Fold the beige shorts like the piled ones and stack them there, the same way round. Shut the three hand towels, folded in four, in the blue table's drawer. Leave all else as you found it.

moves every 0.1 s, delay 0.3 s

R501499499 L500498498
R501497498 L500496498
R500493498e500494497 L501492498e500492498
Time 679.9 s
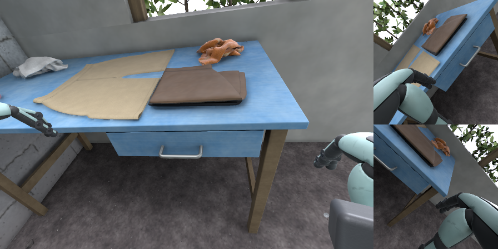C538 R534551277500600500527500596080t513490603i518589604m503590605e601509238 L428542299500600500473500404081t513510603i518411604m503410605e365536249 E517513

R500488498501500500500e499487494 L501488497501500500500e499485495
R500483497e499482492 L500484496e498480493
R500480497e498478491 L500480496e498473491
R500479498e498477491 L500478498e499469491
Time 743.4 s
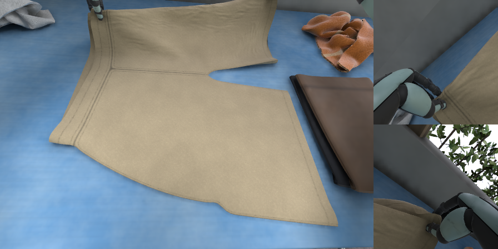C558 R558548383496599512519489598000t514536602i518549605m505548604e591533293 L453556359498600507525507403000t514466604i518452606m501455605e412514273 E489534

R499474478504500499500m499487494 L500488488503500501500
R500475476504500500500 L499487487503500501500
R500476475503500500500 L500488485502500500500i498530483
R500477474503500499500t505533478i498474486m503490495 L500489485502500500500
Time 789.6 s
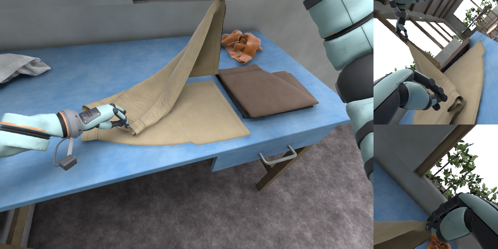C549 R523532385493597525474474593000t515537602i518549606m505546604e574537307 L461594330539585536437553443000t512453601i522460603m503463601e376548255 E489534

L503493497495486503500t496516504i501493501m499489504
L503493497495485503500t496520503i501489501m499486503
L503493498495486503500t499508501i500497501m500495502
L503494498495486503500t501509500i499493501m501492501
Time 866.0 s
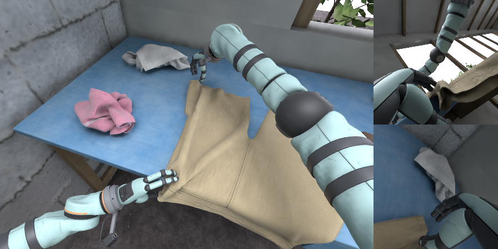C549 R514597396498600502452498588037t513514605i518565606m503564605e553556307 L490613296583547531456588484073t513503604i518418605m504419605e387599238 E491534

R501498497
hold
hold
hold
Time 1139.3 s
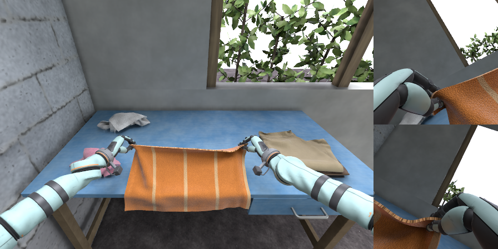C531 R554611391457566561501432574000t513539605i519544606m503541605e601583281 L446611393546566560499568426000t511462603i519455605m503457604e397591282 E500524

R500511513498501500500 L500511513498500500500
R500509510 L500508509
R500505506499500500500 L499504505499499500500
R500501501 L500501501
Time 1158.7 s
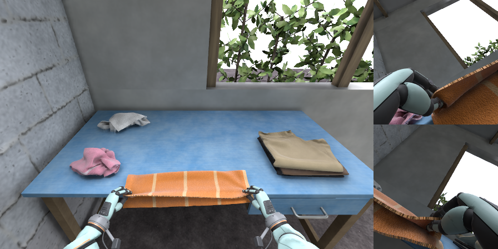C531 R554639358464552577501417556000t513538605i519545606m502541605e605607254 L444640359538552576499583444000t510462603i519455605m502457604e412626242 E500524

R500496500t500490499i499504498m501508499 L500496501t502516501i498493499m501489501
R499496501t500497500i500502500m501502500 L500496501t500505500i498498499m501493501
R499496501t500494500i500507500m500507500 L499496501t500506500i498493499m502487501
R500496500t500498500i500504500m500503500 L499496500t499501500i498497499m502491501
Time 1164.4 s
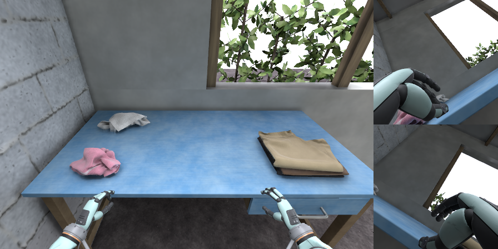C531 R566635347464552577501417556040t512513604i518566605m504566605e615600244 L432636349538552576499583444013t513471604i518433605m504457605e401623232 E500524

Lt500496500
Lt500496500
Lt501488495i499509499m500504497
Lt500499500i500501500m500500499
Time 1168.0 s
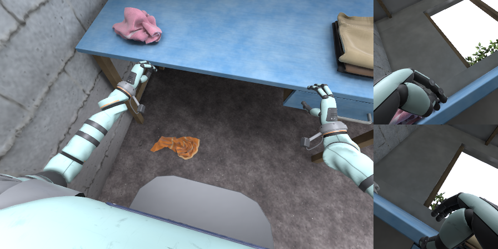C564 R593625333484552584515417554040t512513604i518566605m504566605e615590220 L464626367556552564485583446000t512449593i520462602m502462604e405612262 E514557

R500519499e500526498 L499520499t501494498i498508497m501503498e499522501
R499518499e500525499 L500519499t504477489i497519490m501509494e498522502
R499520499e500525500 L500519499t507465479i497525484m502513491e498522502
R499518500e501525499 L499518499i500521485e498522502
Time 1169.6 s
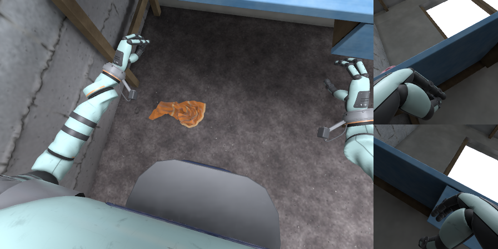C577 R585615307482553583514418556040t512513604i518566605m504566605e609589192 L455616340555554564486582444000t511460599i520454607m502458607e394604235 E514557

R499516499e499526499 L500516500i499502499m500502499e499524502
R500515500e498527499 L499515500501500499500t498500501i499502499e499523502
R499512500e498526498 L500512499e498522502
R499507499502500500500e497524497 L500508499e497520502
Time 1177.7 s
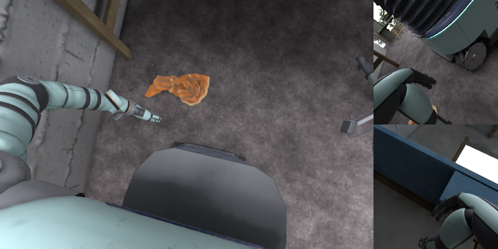C581 R581600294481552583513417554040t512513604i518566605m504566605e605581176 L428699271500600500407500536081t512511603i518412605m503411606e395584273 E514557

hold
Lt501500500
Lt507494502i501493497m500496499
Lt535471500i504481490m500484497
Lt548443486i508474483m501472490
Lt539427470i509472477m501465481
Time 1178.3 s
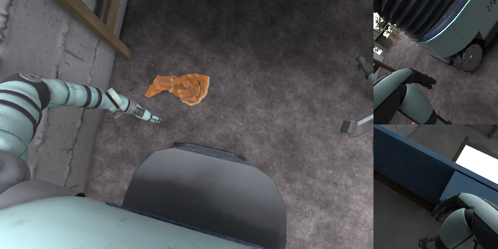C581 R581600294481552583513417554040t512513604i518566605m504566605e605581176 L428699271501600500408501539081t513510603i518412605m503411606e396584274 E514557

Lt517441471i507481482m501472479
L500499500t499465480i504488486
Lt498486490
Lt495492496
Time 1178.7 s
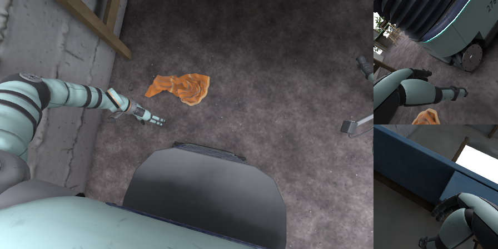C581 R581600294481552583513417554040t512513604i518566605m504566605e605581176 L429699271501600500408501539058t563453588i526386589m504379593e396584274 E514557

hold
Lt496495498i500498497
Lt495493496i498497497m500500501
Lt494491493i495499499m500502502
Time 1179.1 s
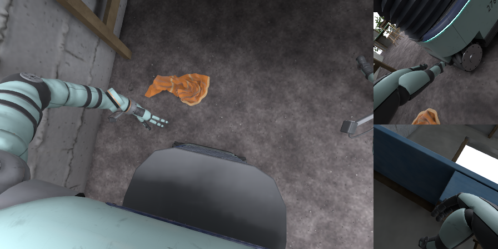C581 R581600294481552583513417554040t512513604i518566605m504566605e605581176 L428699271501600500408501539042t560429574i528379581m504369582e396585274 E514557

Lt491489491i495499499m500503503
Lt493492493i496501501m499503503
Lt494495496i498501502
Lt496497499
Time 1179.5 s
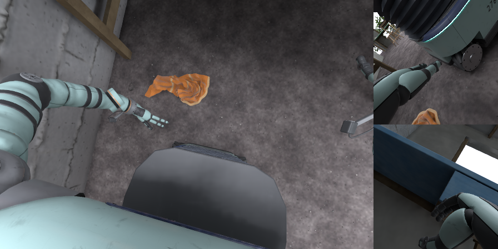C581 R581600294481552583513417554040t512513604i518566605m504566605e605581176 L429699271501600500408501539034t554420569i525378580m504370584e396585274 E514557

hold
hold
Lt511507503i499502502m500500501
Lt524532514i498505504m500504503
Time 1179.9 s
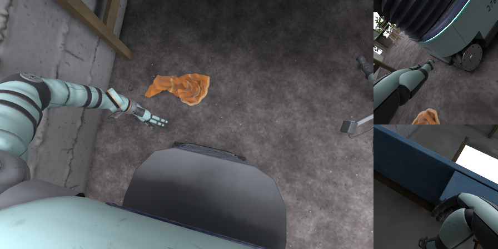C581 R581600294481552583513417554040t512513604i518566605m504566605e605581176 L429699271501600500408501539026t547414563i522379581m503372586e396585274 E514557

Lt518562528i496508506m500511505
Lt490586531i496508506m500515504
Lt451590516i497506504m500513501
Lt449565502
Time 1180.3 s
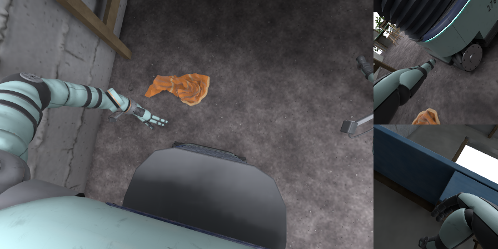C581 R581600294481552583513417554040t512513604i518566605m504566605e605581176 L429699271501600500408501539037t561427571i521383585m503374588e396585274 E514557

Lt461538491
Lm500501500
hold
hold
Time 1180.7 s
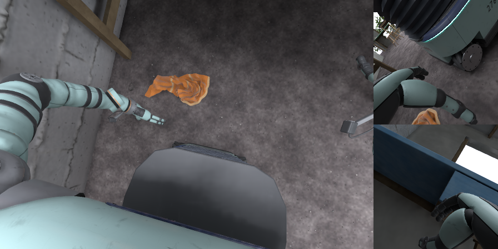C581 R581600294481552583513417554040t512513604i518566605m504566605e605581176 L429699271501600500408501539081t524521596i518390589m503389591e396585274 E514557

Lt498500498
L500499500500498501500t497500499
L500499499500495502500t499500499
L499500499500490502500
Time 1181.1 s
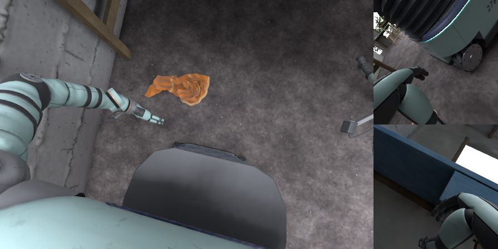C581 R581600294481552583513417554040t512513604i518566605m504566605e605581176 L429699271501600500408501539081t514531590i518390590m503389591e396585274 E514557

L499501498499485503500
L499502498499483504500
L499502498499483504500
L499502498500483504500
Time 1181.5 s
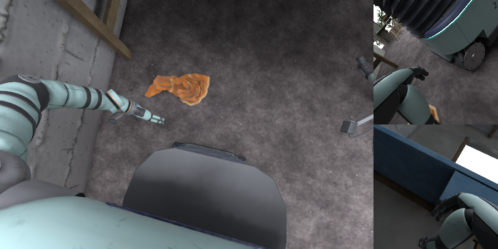C581 R581600294481552583513417554040t512513604i518566605m504566605e605581176 L428700271498600499404498528081t512531589i518390590m503389591e394585272 E514557

L499502497500483504500
L499502497500483504500
L499502498500482503500
L499502498500482503500
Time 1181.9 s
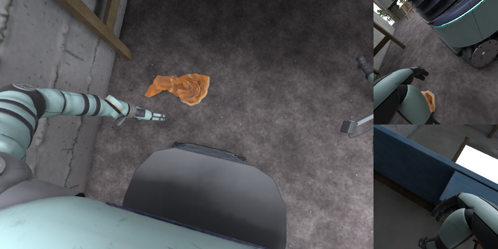C581 R581600294481552583513417554040t512513604i518566605m504566605e605581176 L428701270492600497400492506081t513531589i518390590m503389591e392586268 E514557

L499503498500483504500
L500502497499483504500
L499502497499483504500
L499502498500483504500
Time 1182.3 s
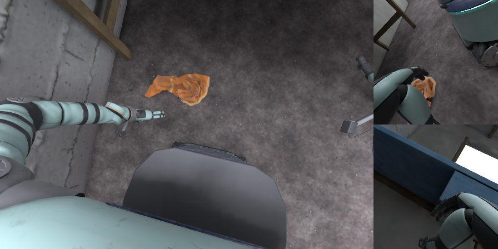C581 R581600294481552583513417554040t512513604i518566605m504566605e605581176 L427703269487599492404486476081t513531589i518390590m503389591e388588258 E514557

L500502497500483504500
L499502497500483504500
L499503497500483504500
L499502498500482504500
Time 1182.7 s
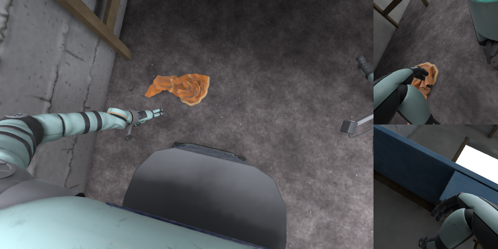C581 R581600294481552583513417554040t512513604i518566605m504566605e605581176 L427705268484598487415480452081t513531589i518390590m503389591e387591248 E514557

L499502498500482503500
L499502497499483502500
L499502497499483501500
L499503497499482501500
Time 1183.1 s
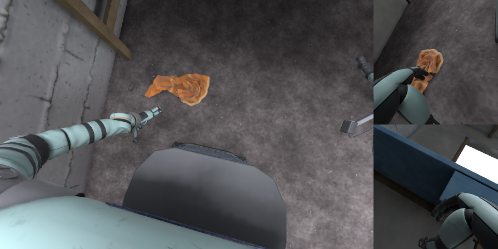C581 R581600294481552583513417554040t512513604i518566605m504566605e605581176 L426706267483597482430475433081t513531589i518390590m503389591e388594239 E514557

L499503497499482501500
L499502496499483501500
L498502496498483501500
L498502496498482500500
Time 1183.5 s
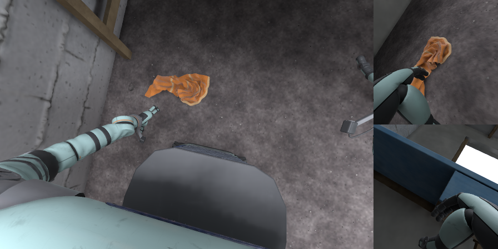C581 R581600294481552583513417554040t512513604i518566605m504566605e605581176 L426708265487596474454471416081t513531589i518390590m503389591e393598227 E514557

L499503496499482500500
L499503497499483501500
L498502496498483501500e514505489
L498502495498482501500e514505490
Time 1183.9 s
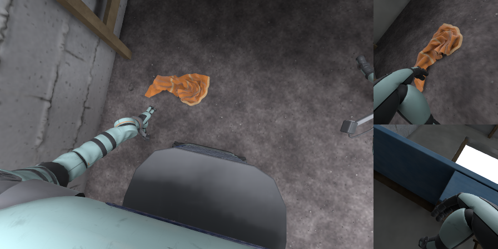C581 R581600294481552583513417554040t512513604i518566605m504566605e605581176 L425709264495595468479468408081t513531589i518390590m503389591e398601220 E514557

L498502495499482501500e516505490
Re499502501 L499502495499483501500
L498502495498483501500
L498502496498482500500
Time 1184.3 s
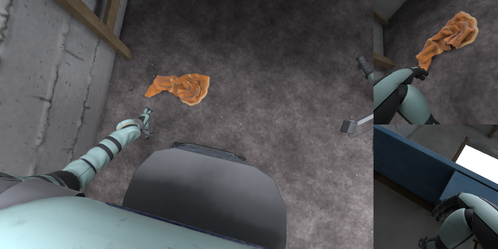C581 R581600294481552583513417554040t512513604i518566605m504566605e605581176 L425711262503594465505465406081t513531589i518390590m503389591e405603215 E514557

L499502496499482500500
L499502495500483500500
L498502495500483500500
L498502495500482500500e509502498
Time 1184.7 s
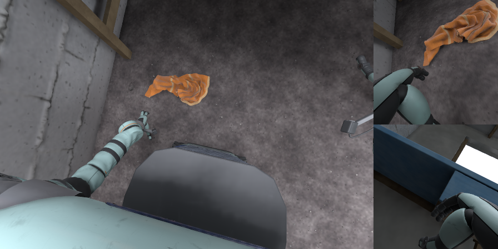C581 R581600294481552583513417554040t512513604i518566605m504566605e605582176 L424712260513593465530463412081t513531589i518390590m503389591e411604211 E514557

L499501495501482500500e505501499
L499501495501483499500e505501499
L500502494500483499500e505501499
L500502494500482499500e504501500
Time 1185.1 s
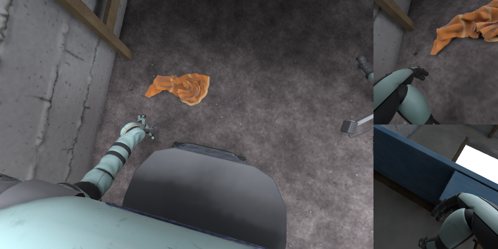C581 R581600294481552583513417554040t512513604i518566605m504566605e605582176 L424714258522593469553462424081t513531589i518390590m503389591e415605209 E514557

L500501495501482499500e504501500
L500501495501482499500e504501500
L500501494500482499500e504501500
L500501494500483499500e503501500
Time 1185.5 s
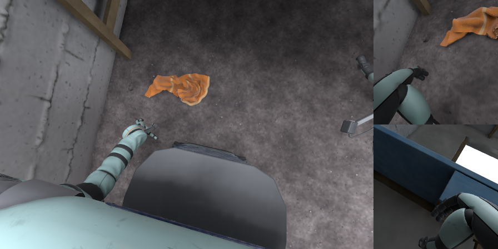C581 R581600294481552583513417554040t512513604i518566605m504566605e605582176 L424715256531592477571462441081t513531589i518390590m503389591e417605209 E514557

L500501493500483499500e503501500
L500501494500485500500e502501501
L500500496500489500500e501501501
L500500498500494499500e500500501
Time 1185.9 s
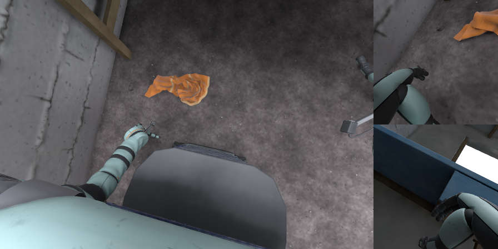C581 R581600294481552583513417554040t512513604i518566605m504566605e605582176 L424716253537592487584461462081t513531589i518390590m503389591e418606208 E514557

hold
hold
hold
B500504494
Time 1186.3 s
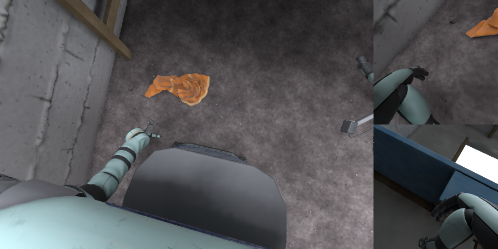C581 R581600294481552583513417554040t512513604i518566605m504566605e605582176 L424716252540592493588460475081t513531589i518390590m503389591e419606208 E514557

B501511484
L500499500 B502519473
B503527462
B504534452
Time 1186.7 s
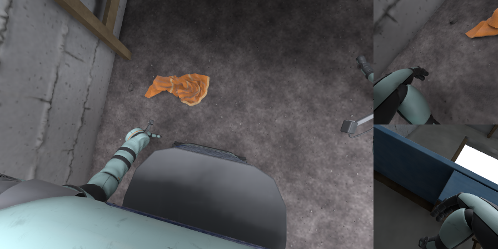C581 R580601294481552583513417554040t512513604i518566605m504566605e605582177 L423716252539592493588460474081t513531589i518390590m503389591e418606208 E514557

B505539444
B507544437
B508549431
B508552427
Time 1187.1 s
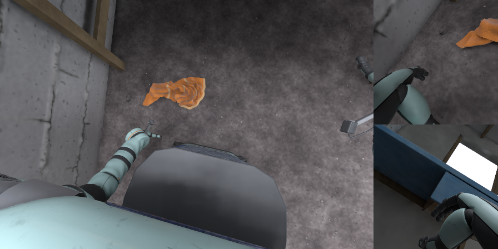C581 R581600294481552583513417554040t512513604i518566605m504566605e604582176 L424716252540592493588460474081t513531589i518390590m503389591e418606208 E514557

B508553424
B508553424
B508552425
B508551427
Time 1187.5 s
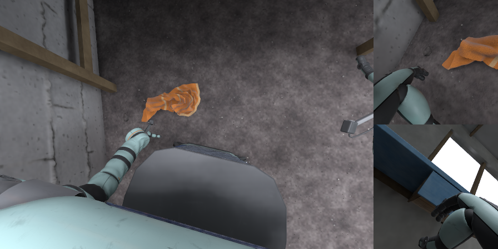C581 R581600294481552583513417554040t512513604i518566605m504566605e605582176 L424716252540592493588460474081t513531589i518390590m503389591e419606208 E514557

B507548432
B506543438
B505538446
B504532454
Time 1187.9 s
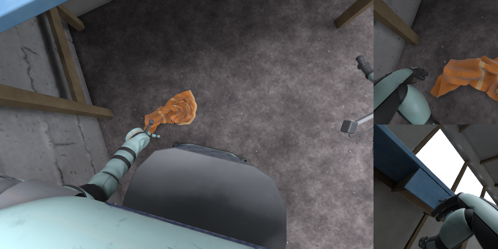C582 R581600294481552583513417555040t512513604i518566605m504566605e605582176 L424716252540591493588460474081t513531589i518390590m503389591e419606208 E514557

B503525464
B502518475
B501510486
hold
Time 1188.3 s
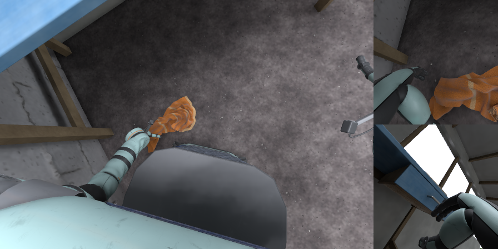C582 R581600294481552583513417555040t512513604i518566605m504566605e605582176 L425716252540591493588460474081t513531589i518390590m503389591e419606208 E514557

hold
hold
hold
E502500
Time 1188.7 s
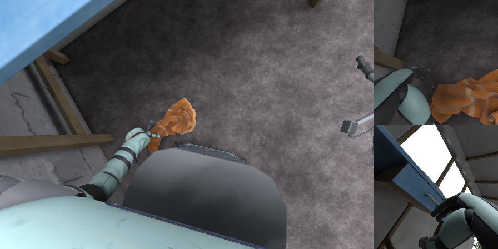C581 R581600294481552583513417554040t512513604i518566605m504566605e605582176 L424716252540592493588460474081t513531589i518390590m503389591e418606208 E514557

E515500
E542500
E576500
E607500
E627500
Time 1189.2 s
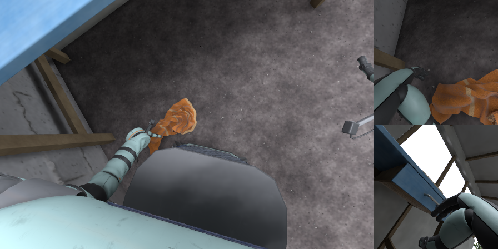C580 R583600291483552584515417554040t512513604i518566605m504566605e603582173 L425716254539592491587460472081t513531589i518390590m503389591e418606210 E516557

E634500
E625500
E603500
E568500
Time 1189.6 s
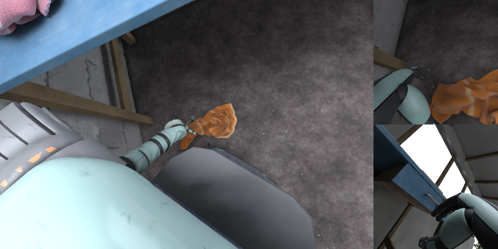C567 R599602251519552583536417543040t512513604i518566605m504566605e568583134 L440718282532592476568460438081t513531589i518390590m503389591e416607245 E543557

hold
hold
hold
hold
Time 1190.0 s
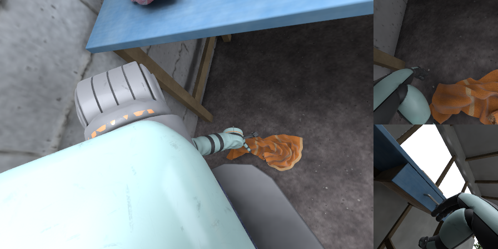C555 R596604205553552567551417524040t512513604i518566605m504566605e518585113 L466720302519592464534460415081t513531589i518390590m503389591e428609279 E567557

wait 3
Lt506497503i501499500
Lt530478509i502496498m500498501
Lt552449504i503493495m500490499
Lt552421487i504492493m500485497
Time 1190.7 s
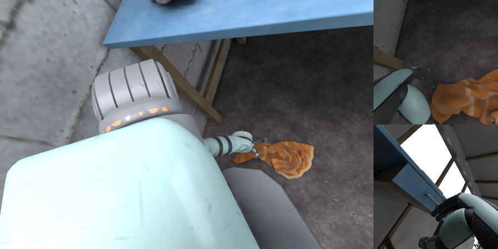C554 R594604202556552565552417522040t512513604i518566605m504566605e514586113 L468720303518592464532460414081t513531589i518390590m503389591e429610281 E569557

Lt522409469i503493494m500487496
Lt488423467i502496496m500494498
Lt476452477
Lt479478490m500499499
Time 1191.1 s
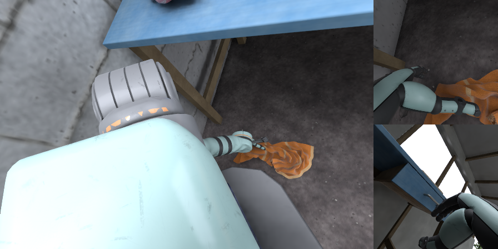C554 R594604202556552565552417522040t512513604i518566605m504566605e514586113 L468720303518592464532460414081t569476590i521382584m503377589e429610281 E569557

Li500501500m500498499
L498499499499498499500t494498501i500501500
L495500497498496498500m500499499
L492501495496493497500i501497496e495498507
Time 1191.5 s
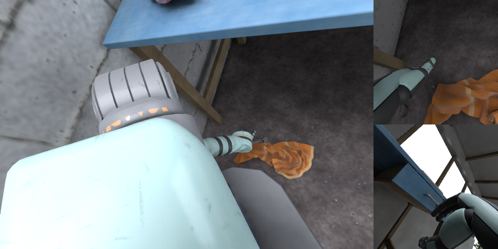C554 R594604202556552565552417522040t512513604i518566605m504566605e514586113 L468720303518592464532460414024t551414562i522382584m503373587e429610281 E569557

L490503494494490495500e494497510
L489504494494488495500e495498507
L489504494493488495500e497499505
L491504495493488494500i500497496e499499506
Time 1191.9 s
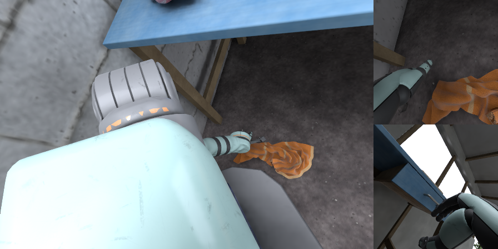C554 R595604202556552565552417522040t512513604i518566605m504566605e514586113 L465721301524589461537455419023t546413563i522384586m503372586e427609283 E569557

L492505496493488494500
L493506497493488495500
L494506499493488495500
L495506500495488496500
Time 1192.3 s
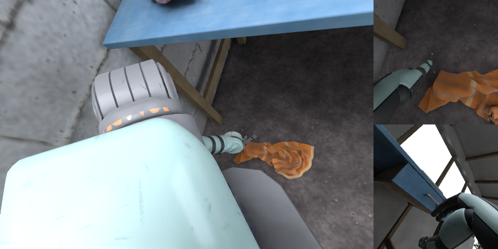C554 R595604202556552565552417522040t512513604i518566605m504566605e514586113 L462723299539582458547444432023t546413563i522382585m503371586e426608286 E569557

L497506501498489497500
L498507502499489498500
L498508501499490499500i500501500
L500509502500490499500i500498497
